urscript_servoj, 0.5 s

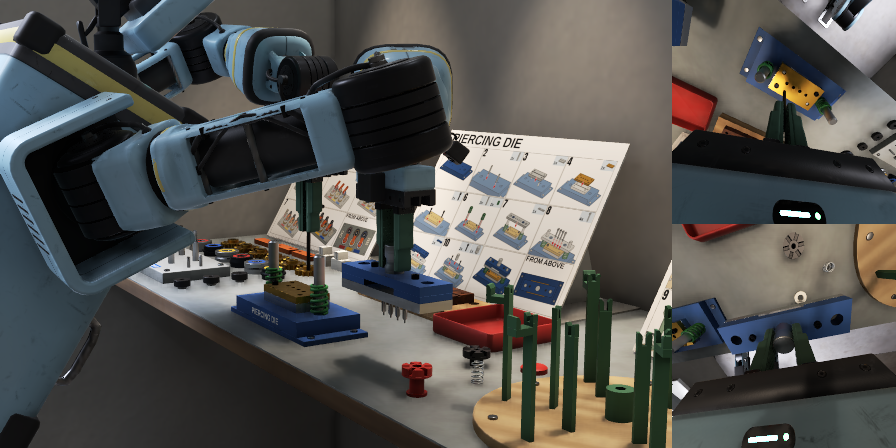R joints 146 54 -100 121 106 -91 61, 436 -237 143, 1 0 -100, 8 -100 0, 24. L joints 152 15 -104 105 -64 78 107, 429 8 156, 0 0 -100, -40 92 0, 4. Torso joints 325. Base. Camera -185 -1345 384, 43 89 -15, 90 -44 0
servoj([2.5460, 0.9430, -1.7493, 2.1100, 1.8448, -1.5811, 1.0693]) # right
rq_move(199) # right
servoj([2.6519, 0.2553, -1.8088, 1.8249, -1.1088, 1.3657, 1.8726]) # left
rq_move(245) # left
set_torso([0.325])
set_base([0.000, 0.000, 0.0000])

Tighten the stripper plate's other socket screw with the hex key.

servoj([2.5562, 0.9408, -1.7413, 2.1076, 1.8571, -1.5915, 1.0709]) # right
rq_move(254) # right
servoj([2.7142, 0.1995, -1.8802, 1.7761, -1.0377, 1.3089, 2.4700]) # left
rq_move(254) # left
set_base([0.000, 0.000, 0.0001])
